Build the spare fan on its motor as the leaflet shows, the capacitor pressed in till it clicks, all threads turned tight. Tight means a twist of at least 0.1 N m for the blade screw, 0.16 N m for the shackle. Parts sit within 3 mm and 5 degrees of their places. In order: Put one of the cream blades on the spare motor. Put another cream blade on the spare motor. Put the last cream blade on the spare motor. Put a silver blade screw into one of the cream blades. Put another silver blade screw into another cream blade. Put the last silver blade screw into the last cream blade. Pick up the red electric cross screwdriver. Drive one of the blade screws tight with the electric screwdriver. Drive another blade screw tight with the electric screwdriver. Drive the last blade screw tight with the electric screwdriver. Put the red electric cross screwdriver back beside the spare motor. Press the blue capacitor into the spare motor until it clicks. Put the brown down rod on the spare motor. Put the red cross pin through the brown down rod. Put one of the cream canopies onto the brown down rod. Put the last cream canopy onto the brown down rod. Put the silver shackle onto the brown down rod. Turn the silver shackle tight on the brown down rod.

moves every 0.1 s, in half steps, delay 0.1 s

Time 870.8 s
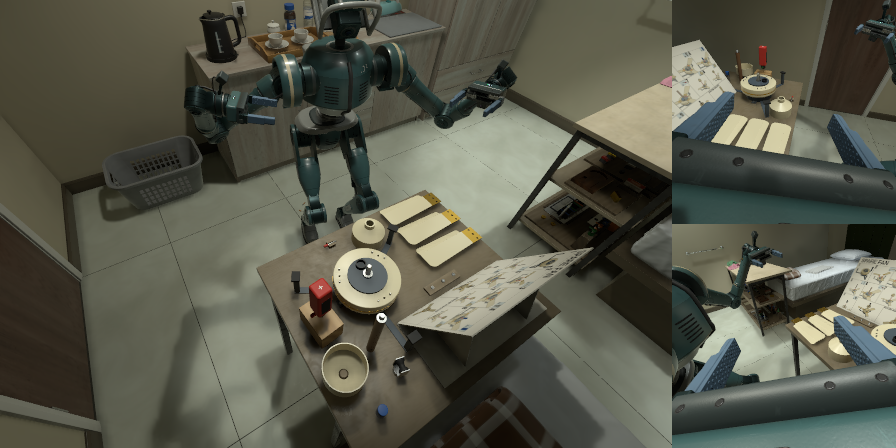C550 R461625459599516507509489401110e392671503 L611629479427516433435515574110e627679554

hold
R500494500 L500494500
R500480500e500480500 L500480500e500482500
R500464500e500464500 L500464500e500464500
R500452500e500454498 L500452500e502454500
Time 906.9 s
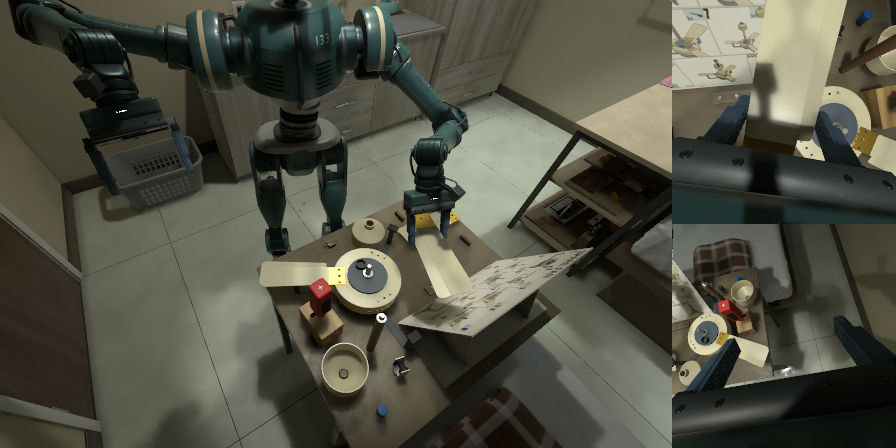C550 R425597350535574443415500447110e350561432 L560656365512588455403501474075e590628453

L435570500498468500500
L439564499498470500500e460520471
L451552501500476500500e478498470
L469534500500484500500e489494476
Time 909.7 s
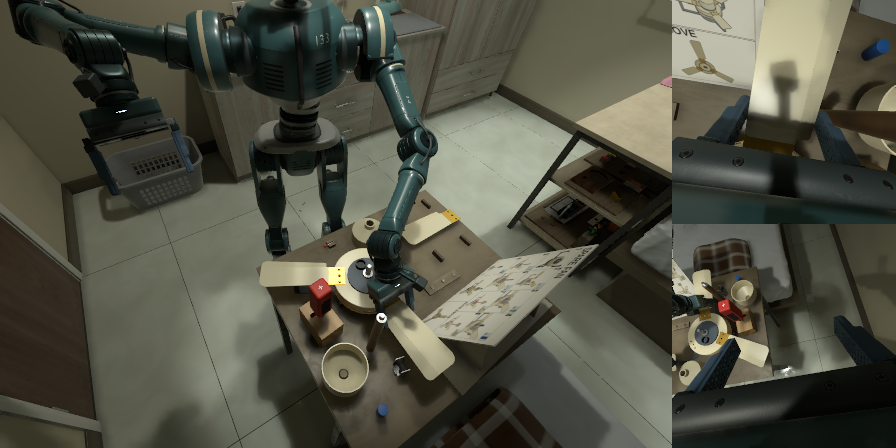C550 R425597350535574443415500447110e350561432 L545690329525588460415500447075e558623419

L500506500
L500510500
L500512500
L500512500
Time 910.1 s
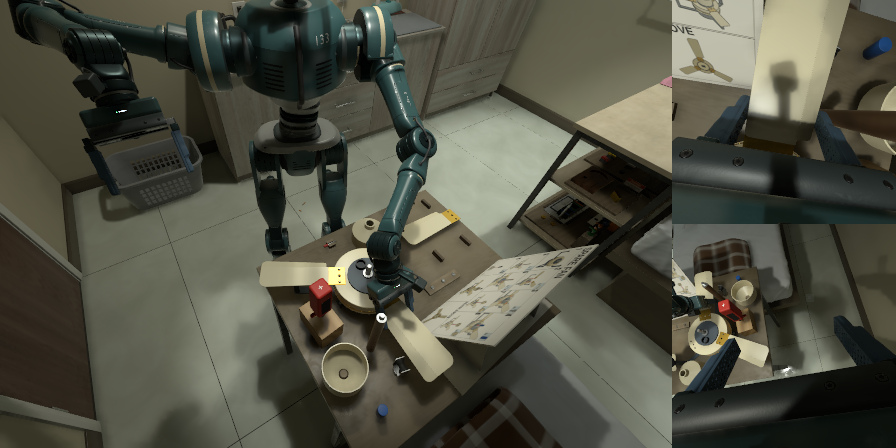C550 R425597350535574443415500447110e350561432 L545692329525588460415500448075e557624419

L500512500
L502512500
L502510500
L500500500
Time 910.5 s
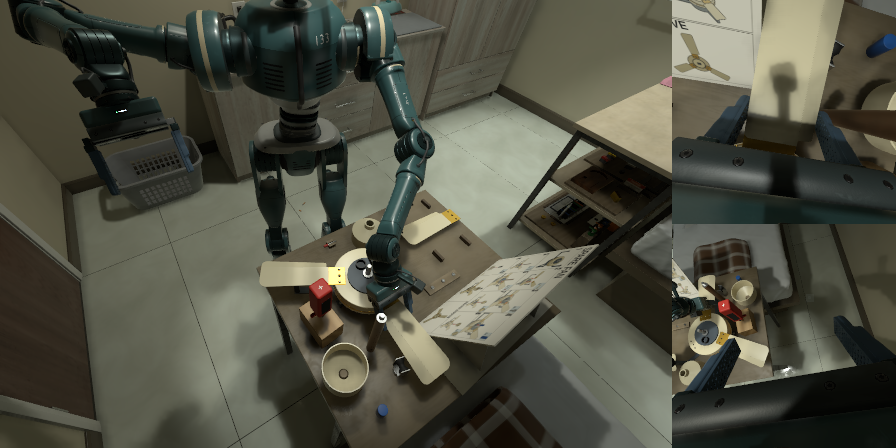C550 R425597350535574443415500447110e350561432 L545693329525588460415500447075e557624419

hold
hold
hold
hold
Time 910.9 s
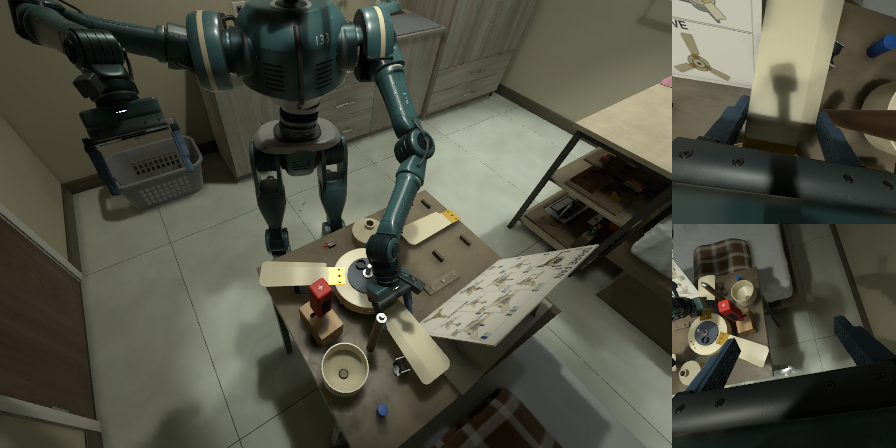C550 R425597350535574443415500447110e350561432 L545693329525588460415500447075e557625419

hold
hold
hold
hold
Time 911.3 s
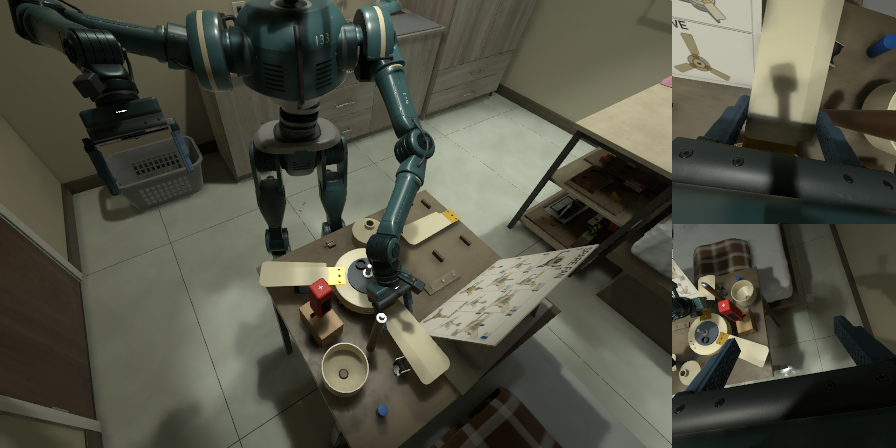C550 R425597350535574443415500447110e350561432 L545693329525588460415500447075e556624419

L500500500
L500502502
L500504502
L500508502
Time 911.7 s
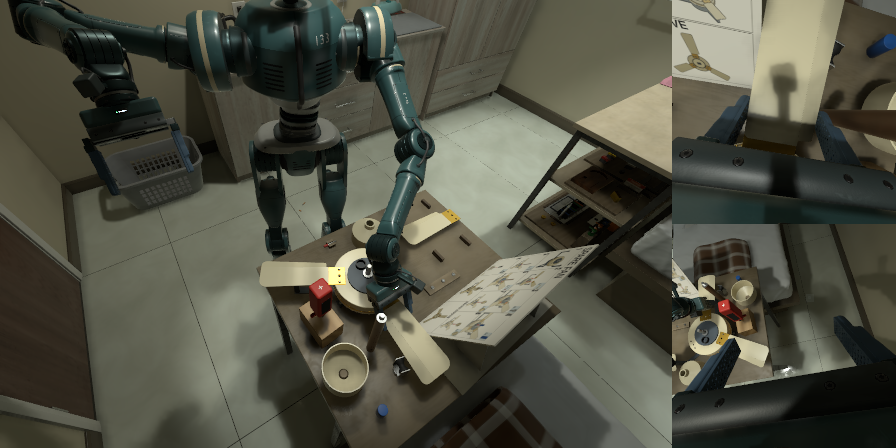C550 R425597350535574443415500447110e350561432 L545694330525588460415500447075e557625419

L500508500
L498510500
L498512500
L500502500
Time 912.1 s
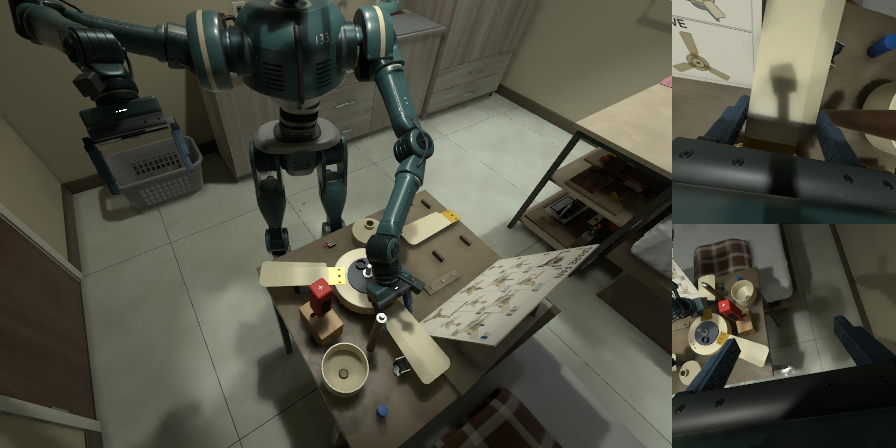C550 R425597350535574443415500447110e350561432 L545694330525588459415500447075e556625419

hold
hold
hold
hold
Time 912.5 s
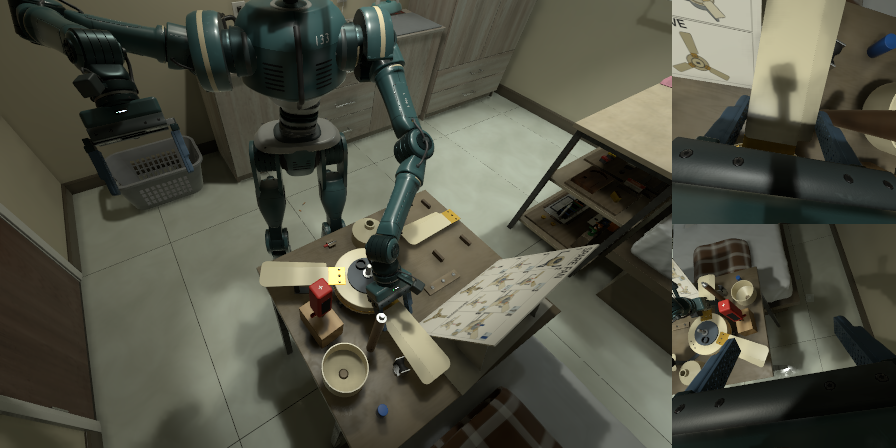C550 R425597350535574443415500447110e350561432 L545694329525588460415500447075e556625419

hold
L498502502500500500512
hold
L500500500
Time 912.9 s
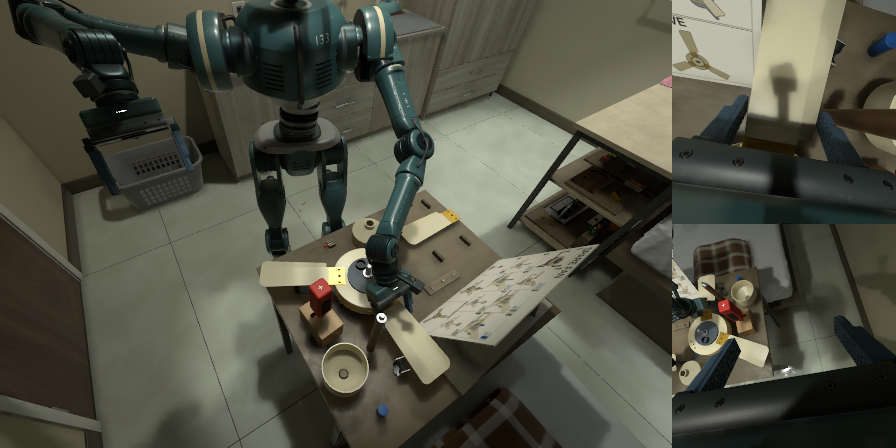C550 R425597350535574443415500447110e350561432 L544694330525588460415500447087e556625420

hold
L498490502
L494478509
L494466520500498500500
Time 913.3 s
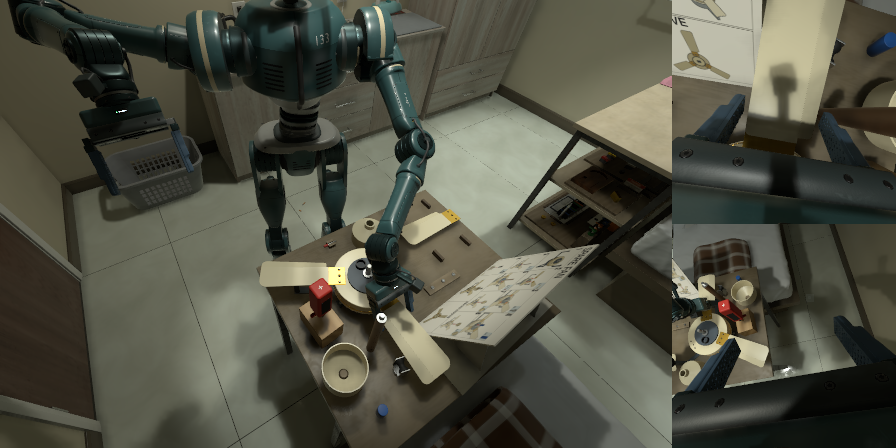C550 R425597350535574443415500447110e350561432 L544693330525588460415500447087e557625420

L494456532500494500500
L504460544500488500500
L519476556500480500500
L531492565502470500500
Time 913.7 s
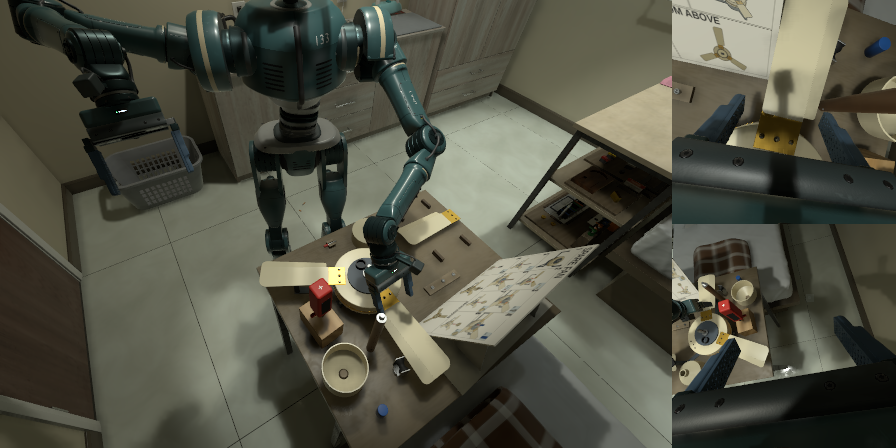C550 R425597350535574443415500447110e350561432 L545684340529588462420500440087e567624425

L538500570502466500500
L544504573500464500500
L547506575500464500500
L544504573500464500500e538502538
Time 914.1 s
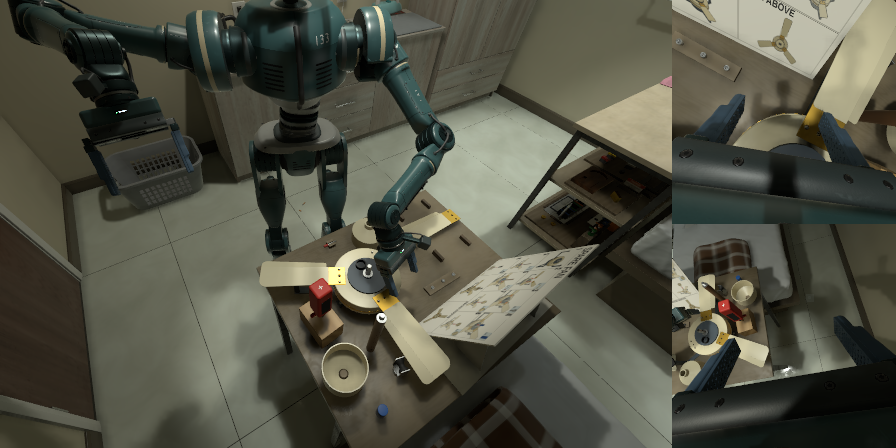C550 R425597350535574443415500447110e350561432 L554684355538588471439500421087e576627433

L542504573500464500500e541492533
L543504575500462500500e537492534
L543506575502462502500
L543504575502464502500e534496538
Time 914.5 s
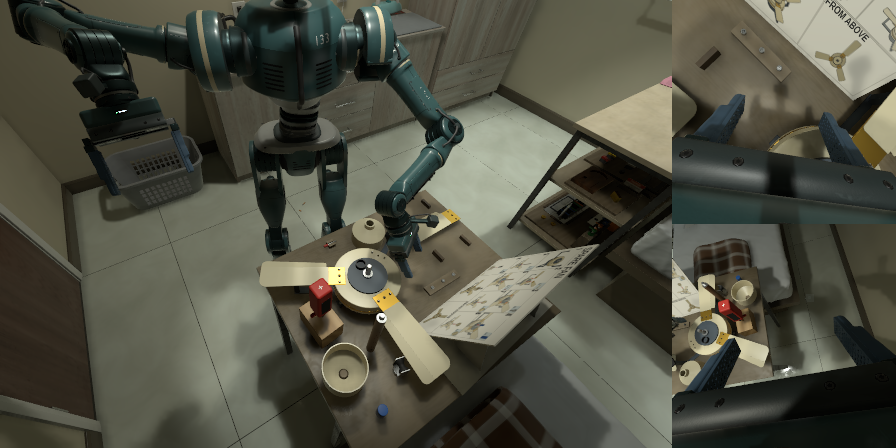C550 R425597350535574443415500447110e350561432 L562685370544588480459500409087e582626439

L543506575500464500500e537486536
L542504573500464500500e534486538
L543504575500464500500e529492543
L541506576500464500500
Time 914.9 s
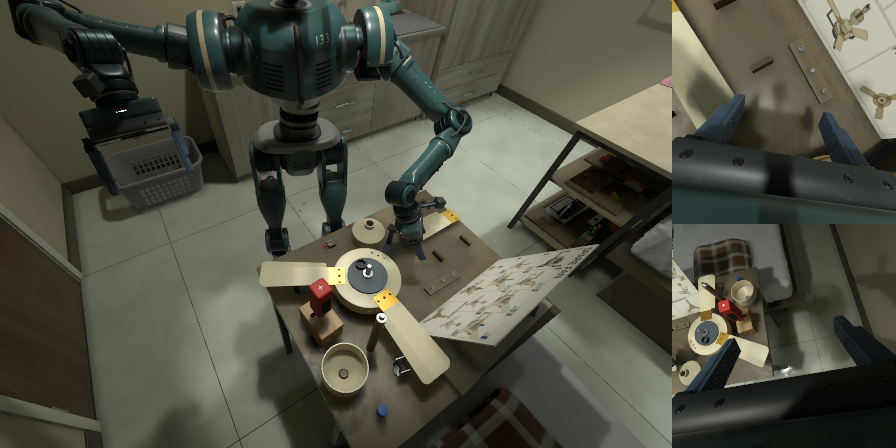C550 R425597350535574443415500447110e350561432 L573686388547588494489500401087e591624450

L541506576502462500500
L540510574502464500500
L540516574500464500500
L541520576500464500500
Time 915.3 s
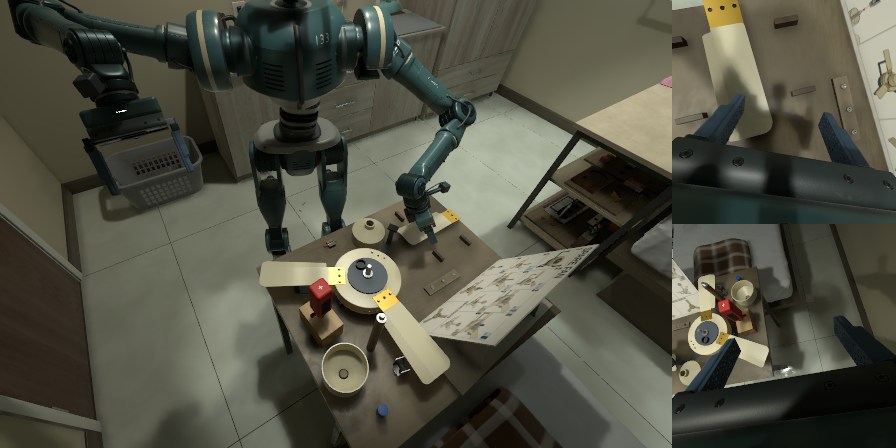C550 R425597350535574443415500447110e350561432 L580688402547588506513500401087e595623458

L540522574500464500500
L538524572500464500500
L538522570500466500500
L532518561500470502500
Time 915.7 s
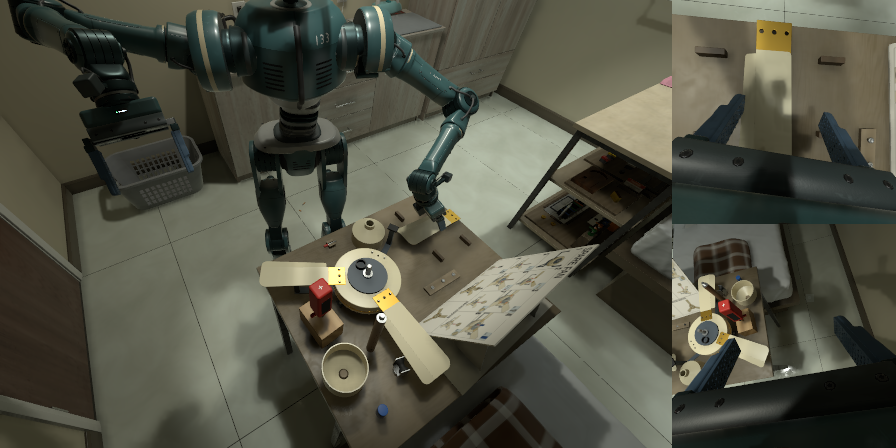C550 R425597350535574443415500447110e350561432 L589693418544588518539500408087e600620469

L525514546500478502500
L515510526500486500500
L506504511
hold
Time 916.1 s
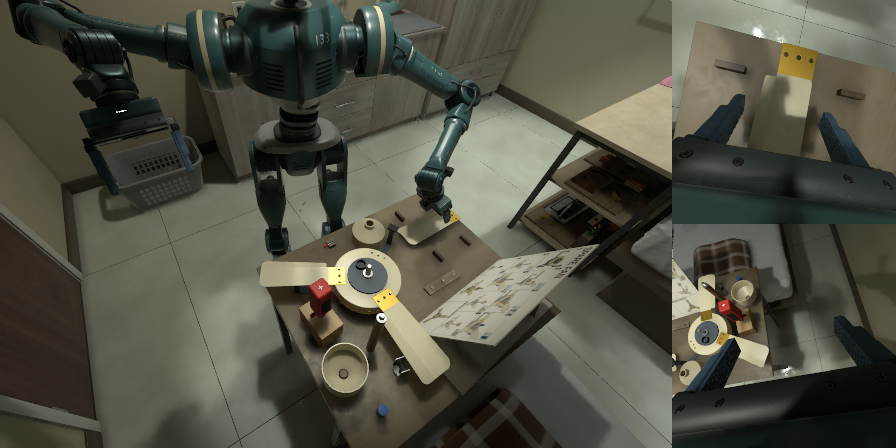C550 R425597350535574443415500447110e350561432 L593695427540588525552500415087e602617476

hold
hold
L504512501
L513526504
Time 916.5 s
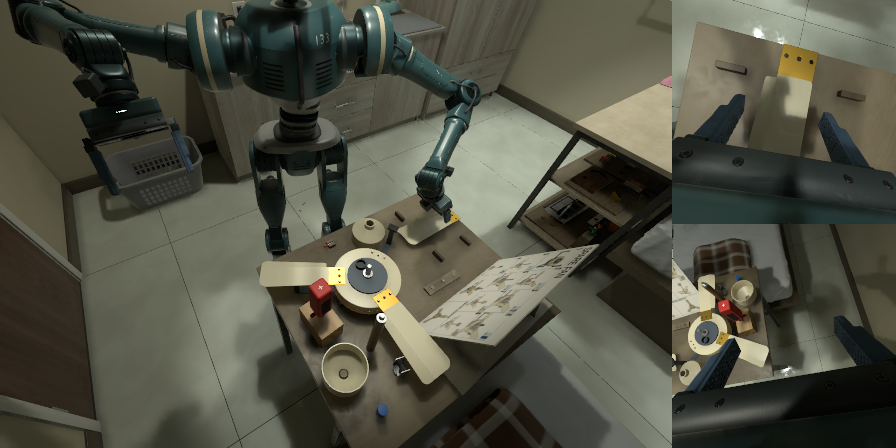C550 R425597350535574443415500447110e350561432 L594695427540588525552500415087e602617476

L520542510
L525552512
L525552512
L520544510
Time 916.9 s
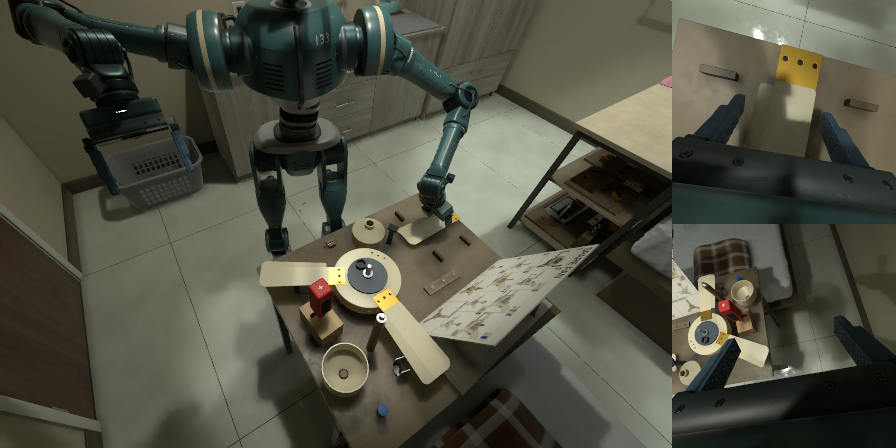C550 R425597350535574443415500447110e350561432 L599706429540588525552500415087e601620476

L514530510
L507518505
L502508502
hold
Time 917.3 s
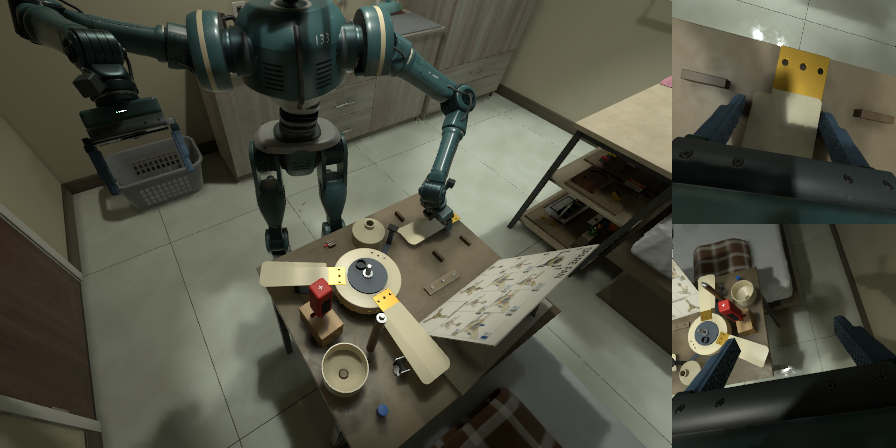C550 R425597350535574443415500447110e350561432 L601711431540588525552500415087e600621476

L500500500
hold
L500500500500500500460
L500500500500500500460
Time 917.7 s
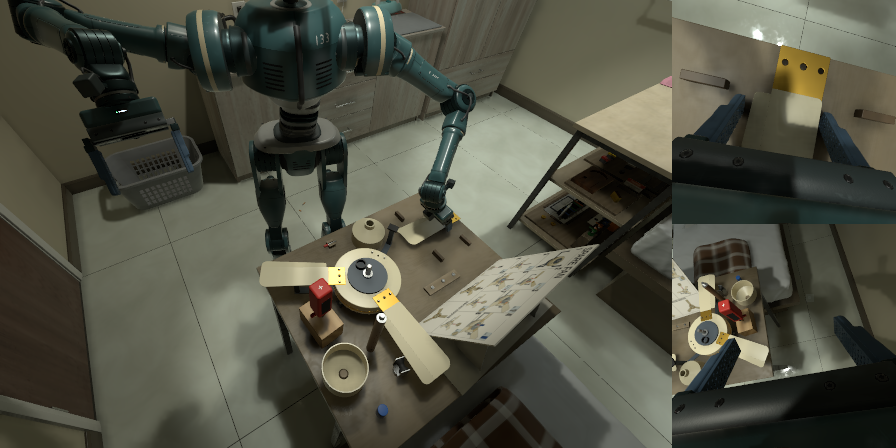C550 R425597350535574443415500447110e350561432 L601711431540588525552500415087e600621477

L500500500500500500460
L500500500500500500460
L500500500500500500490
L500500500500500500490
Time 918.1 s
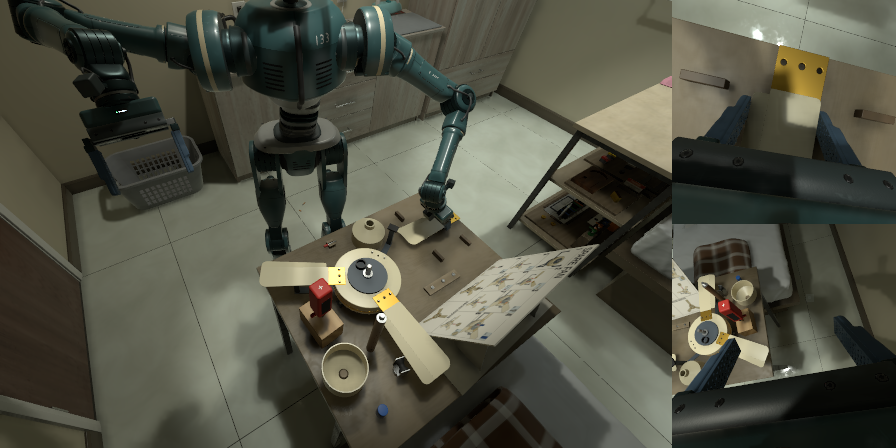C550 R425597350535574443415500447110e350561432 L601711431540588525552500415074e600621477

L500500500500500500490
hold
hold
hold
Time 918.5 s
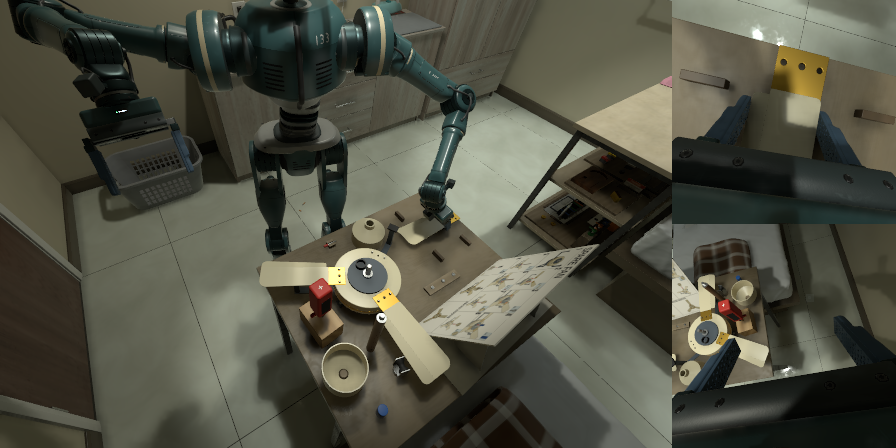C550 R425597350535574443415500447110e350561432 L601711431540588525552500415074e600621477

hold
L500486500
L500470500500502500500
L499452496500504500500
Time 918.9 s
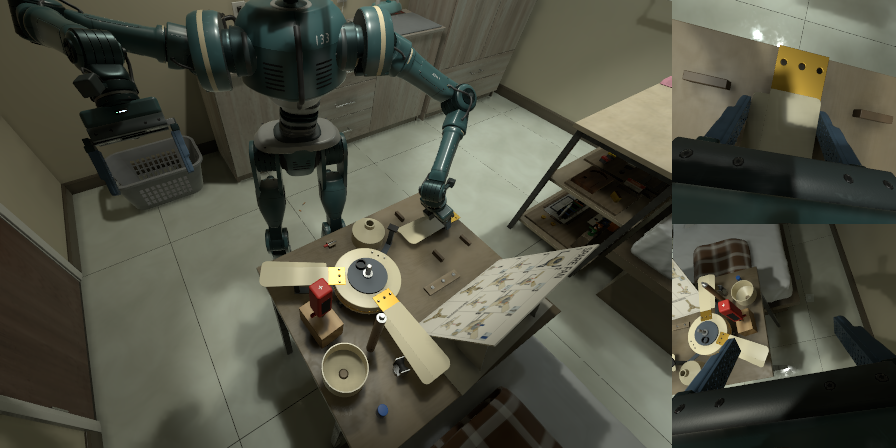C550 R425597350535574443415500447110e350561432 L601708431540588524552500414074e601619477

L499440494500506500500
L495434485500514500500
L493434473500524500500
L491436465502532500500
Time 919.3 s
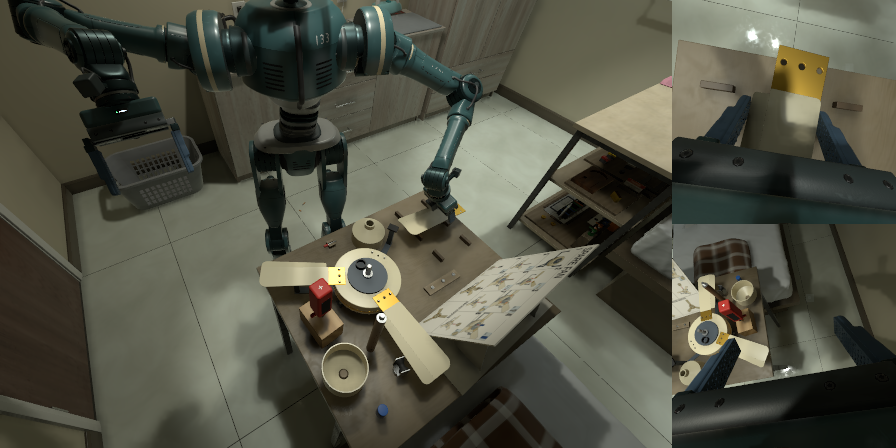C550 R425597350535574443415500447110e350561432 L600696428542588521544500410074e603615479

L490436459502536500500
L488438459500538500500
L488438459500538500500
L488438459500536500500
